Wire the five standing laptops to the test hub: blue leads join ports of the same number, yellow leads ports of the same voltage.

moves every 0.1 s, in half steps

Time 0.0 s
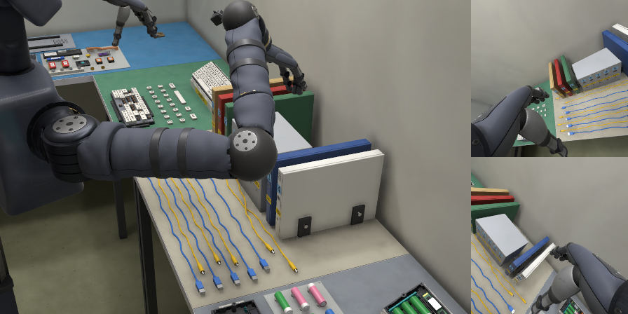C530 R523640561500600500579500561096t515488623i521606624m504606625r487607622l472604602e509630475 L435635638500600500421500439096t515512623i521394624m504394625r487393622l472396602e335581636

hold
B500500498
B500500492
B500500484
B500500476
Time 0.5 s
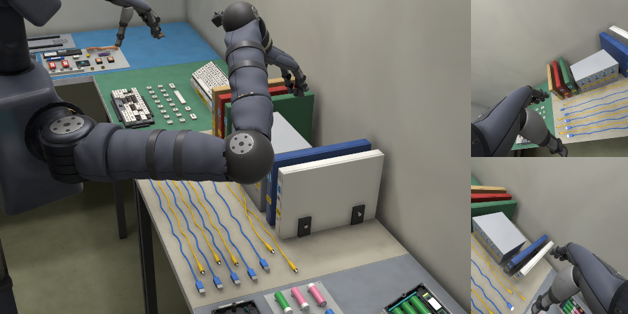C530 R524640557500600500581500559096t515488623i521606624m504606625r487607622l472604602e508630472 L438635636500600500419500441096t515512623i521394624m504394625r487393622l472396602e338581637

R501500497 B500500468
B500500461
R501500497 L501500497 B500500455
R501500497 L501500497 B500500449
B500500443
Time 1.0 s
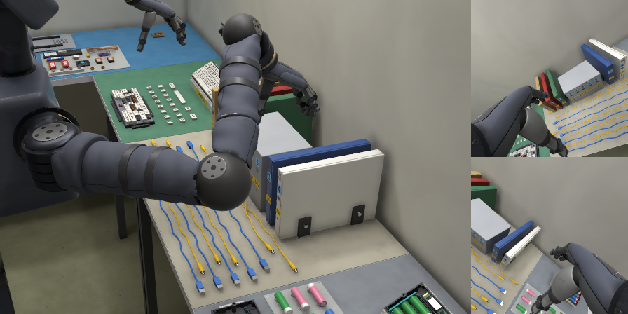C530 R527640532500600500590500544096t515488623i521606624m504606625r487607622l472604602e497630452 L456635625500600500410500456096t515512623i521394624m504394625r487393622l472396602e355581642

B500500437
R498500496 B500500432
L501498497 B500500428
B500500425
B500500422
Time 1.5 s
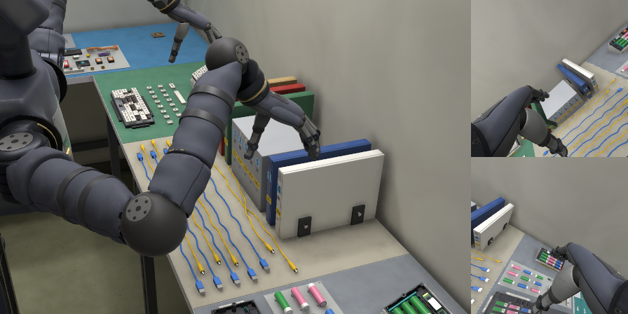C530 R522641492500600500598500518096t515488623i521606624m504606625r487607622l472604602e474630424 L480635600500600500402500482096t515512623i521394624m504394625r487393622l472396602e387581645

B500500420
B500500419
L500500500 B500500418
B500500418
B500500419
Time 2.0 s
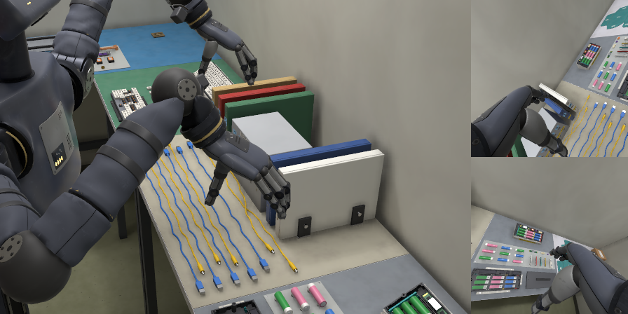C530 R505641449500600500599500487096t515488623i521606624m504606625r487607622l472604602e437630400 L498635566500600500401500513096t515512623i521394624m504394625r487393622l472396602e423581637

B500500420
B500500423
B500500426
B500500430
B500500434
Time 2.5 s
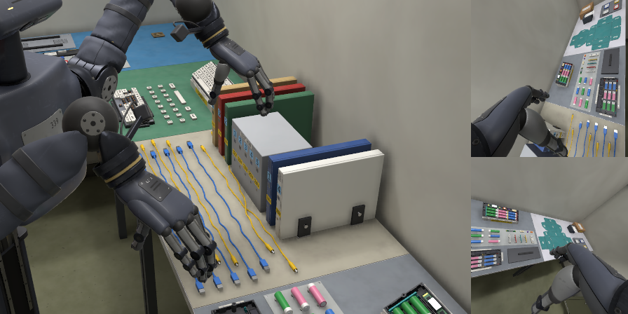C530 R478641417500600500592500460096t515488623i521606624m504606625r487607622l472604602e399630389 L504635531500600500408500540096t515512623i521394624m504394625r487393622l472396602e453581620

L499500503 B500500440
B500500446
R501498502 B500500452
B500500458
B500500465
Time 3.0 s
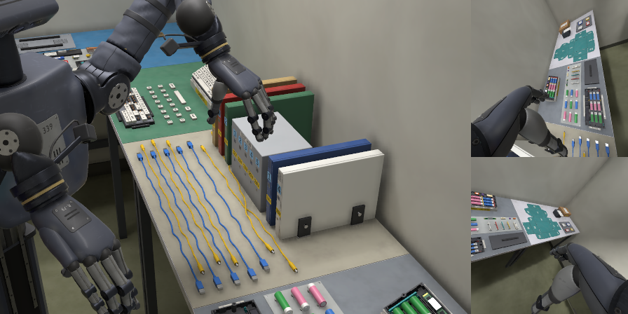C530 R455640401500600500582500443096t515488623i521606624m504606625r487607622l472604602e371630388 L502635508500600500418500557096t515512623i521394624m504394625r487393622l472396602e470581604

R501500502 B500500472
B500500480
R503500501 L500500504 B500500488
R504500503 B499500495
B492500499
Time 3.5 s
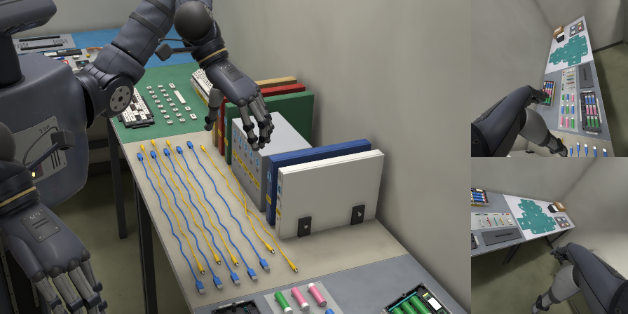C530 R449641397500600500579500439096t515488623i521606624m504606625r487607622l472604602e362630390 L501635502500600500421500561096t515512623i521394624m504394625r487393622l472396602e475581598

B480500501
B465500501
B453500501
B446500501
B442500501
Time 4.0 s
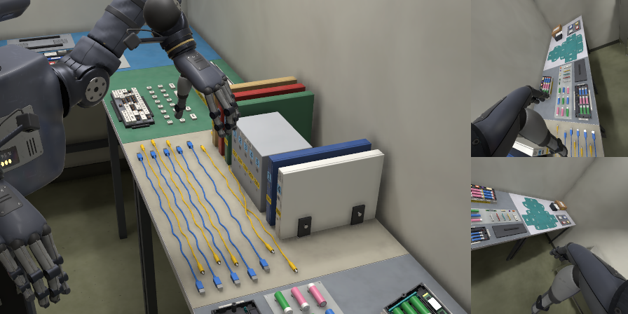C530 R430640412500600500579500439096t515488623i521606624m504606625r487607622l472604602e346630402 L482635517500600500421500561096t515512623i521394624m504394625r487393622l472396602e459581610

B442500500
B446500500
B454500500
B465500501
B479500500
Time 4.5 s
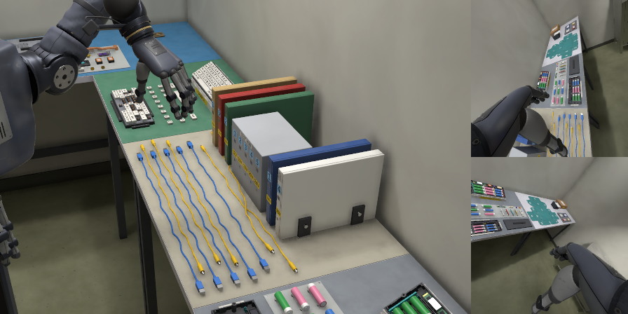C530 R410640428500600500579500439096t515488623i521606624m504606625r487607622l472604602e325630418 L462635533500600500421501561096t515512623i521394624m504394625r487393622l472396602e437581627

B493500501
B500500506
B501500515
B500500526
B500500535
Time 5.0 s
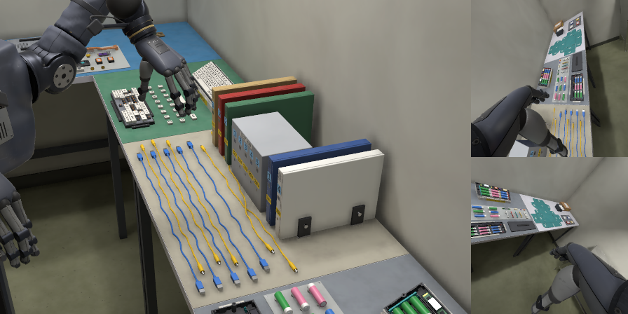C530 R418641431500600500583500444096t515488623i521606624m504606625r487607622l472604602e329630419 L464636538500600500417500556096t515512623i521394624m504394625r487393622l472396602e433581632

R496494509 L494496510 B500500543
B500500551
R506502499 L504502500 B500500558
B501500564
L501500502 B501500569
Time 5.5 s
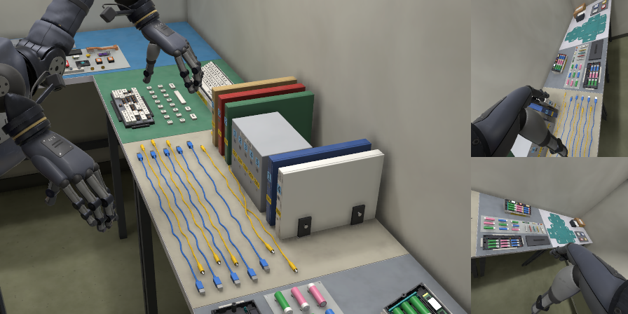C530 R443641451500600500593500463096t515488623i521606624m504606625r487607622l472604602e358630419 L465635566500600500407500537096t515512623i521394624m504394625r487393622l472396602e416581649

B500500574
B500500577
R497498504 B500500579
B501500580
B501500580
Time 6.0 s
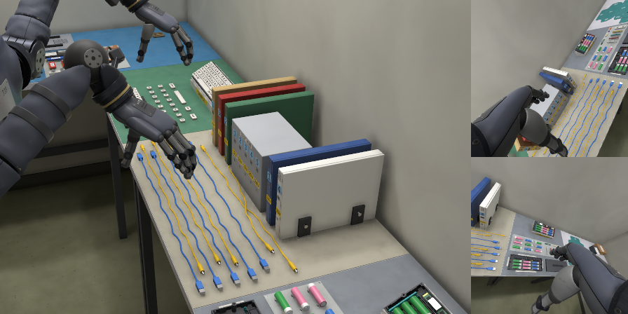C530 R470640486500600500600500492096t515488623i521606624m504606625r487607622l472604602e398630430 L457635602500600500400500508096t515512623i521394624m504394625r487393622l472396602e385582667

L500500500 B500500579
B500500576
B500500572
B501500567
B500500561
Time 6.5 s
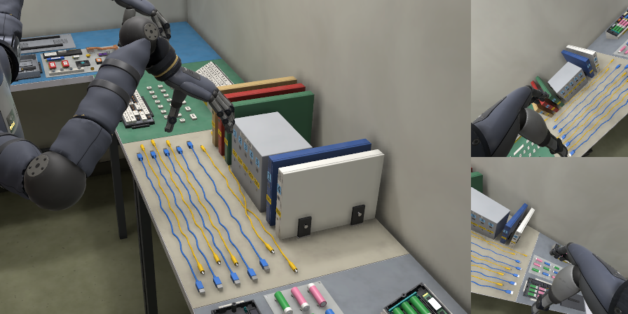C530 R484640524500600500598500519096t515488623i521606624m504606625r487607622l472604602e431630451 L440635632500600500402500481096t515512623i521394624m504394625r487393622l472396602e353582675

B500500555
L501500497 B500500547
R498500496 B501500539
B500500530
R501500497 B500500521
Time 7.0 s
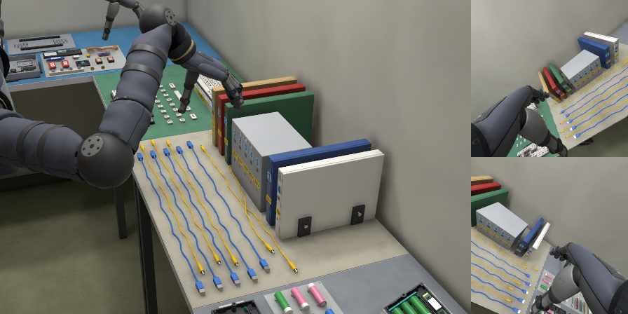C530 R488641547500600500594500534096t515488623i521606624m504606625r487607622l472604602e448630468 L427635647500600500406500466096t515512623i521394624m504394625r487393622l472396602e333582675

L503498496 B500500511
R500500496
hold
hold
hold
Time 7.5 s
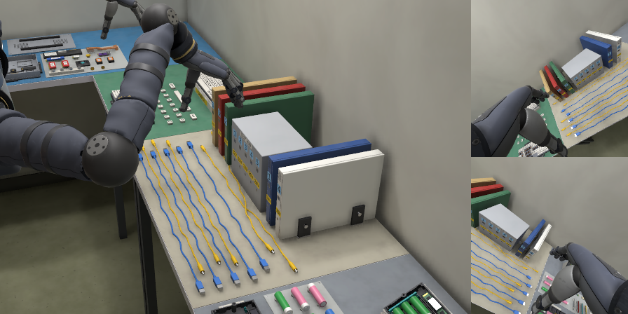C530 R488641548500600500594500535096t515488623i521606624m504606625r487607622l472604602e450630469 L427635647500600500406500465096t515512623i521394624m504394625r487393622l472396602e331581675

hold
hold
Li499500500m500505500r500501500
Li497500500m500529496r500518501l500505503
Li495500500m501554477r501547490l503533506
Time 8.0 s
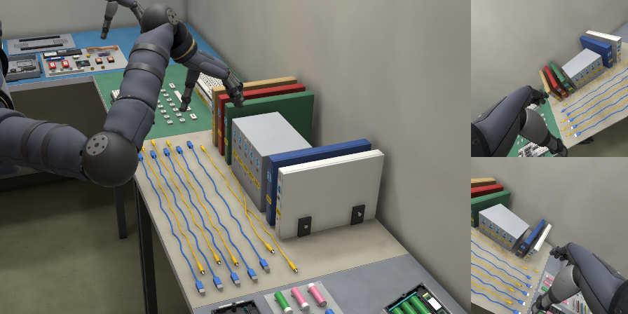C530 R488641548500600500594500535096t515488623i521606624m504606625r487607622l472604602e450630469 L427635647500600500406500465094t515512623i519394624m504412624r487404623l472399604e331581675

Li495500500m502553460r502563461l507560489
Lm502532455r502546449l507558460
Lm501511470r501519456l502531454
Lr501503479l501507471
Lr501500494l500499489
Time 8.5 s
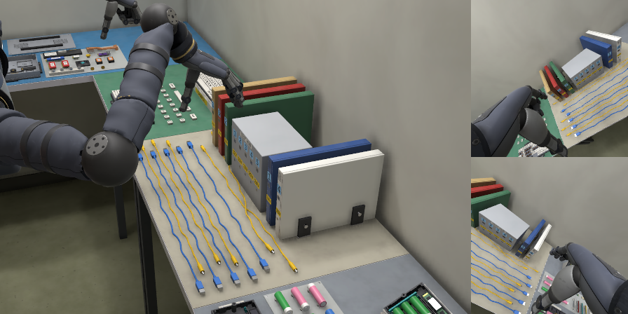C530 R488641548500600500594500535096t515488623i521606624m504606625r487607622l472604602e450630469 L426635647500600500406500465072t515512623i515395624m506456575r490460568l478461564e331581675

Lr501500498l501500496
Ll500499497
Lr500500499l501500498
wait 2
Ri499500500m500493500r500499500
Ri497500500m500467494r500480501l501492504
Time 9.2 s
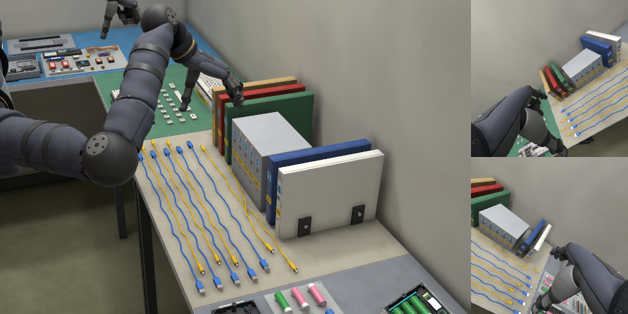C530 R488641548500600500594500535096t515488623i521606624m504602625r487606622l472604602e450630469 L426635647500600500406500465072t515512623i515395624m506456575r490460566l479461560e331581675

Ri495500500m501444473r501448487l503463506
Ri495500500m502448456r502437457l507439486
Rm501471460r502457447l507445457
Rr502485460l505472453
Rm501498493r501498486
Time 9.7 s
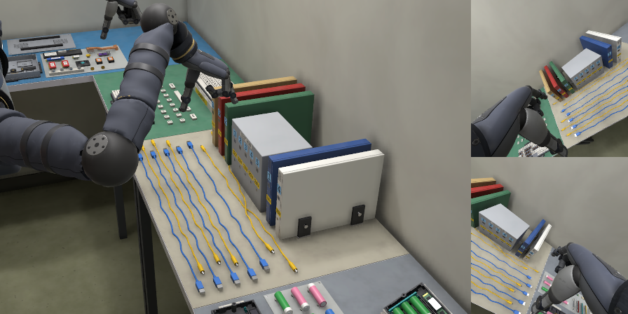C530 R488641548500600500594500535072t515488623i515605624m506544579r490541570l479538565e450630469 L426635647500600500406500465072t515512623i515395624m506456575r490460566l479461560e331581675

Rm501499494r500500498l500500493
Rr500500498l500500498
Rr500500498l500500498
Rr500500498l500500498
Rr500500498l500501499
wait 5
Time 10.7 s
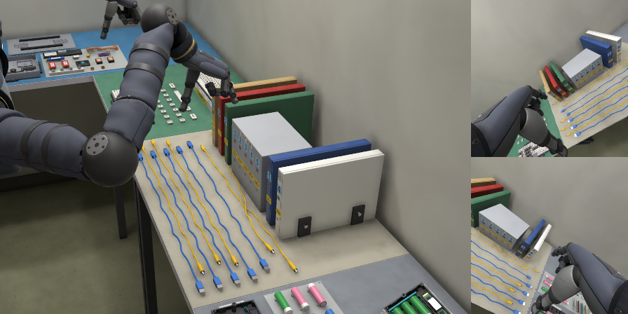C530 R488641548500600500594500535072t515488623i515605624m507543574r490540566l478539560e450630469 L426635647500600500406500465072t515512623i515395624m506456575r490460566l479461560e331581675

L500508504503504501500t500497501i500508502
L500520509507508501500t500489502i500517502
L499536516513516500500t500489501i500516501
L498550523519522497500t500488500i500511500
L498562528523524497500t500490500i500510500
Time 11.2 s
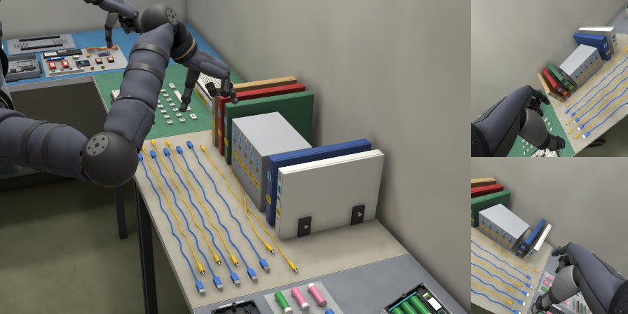C530 R488641548500600500594500535072t515488623i515605624m507543574r490540566l478539560e450630469 L426644652501599512403504478050t515499624i515413625m506456575r490460566l479461560e331584677

L499566530524526499500t500489500i500512500
L498566528524528499500t500487500i500511500
L498566528524528499500t500489500i500512500
L497570530524528499500t500490500i500512500
L496574529524526499500t500491500i500511500
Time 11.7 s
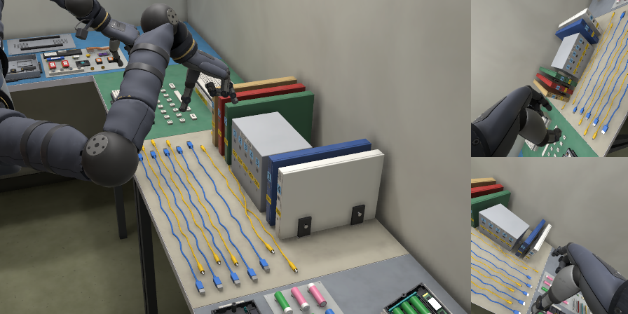C530 R488641548500600500594500535072t515488623i515605624m507543574r490540566l478539560e450630469 L426663661508594533400506505024t515483625i515431626m506456574r490460566l479461560e331592684

L497582526524526499500t500491500i500506500
L498588523524528499500t500490500i500503500
L498592523523526497500t500496499i500506498m500500499r500500499
L496592524523526497500t501486496i502517495m500500497r500500497l500499498
L496588524523526497500t500498499i500502499m501500500r499500500l500499500
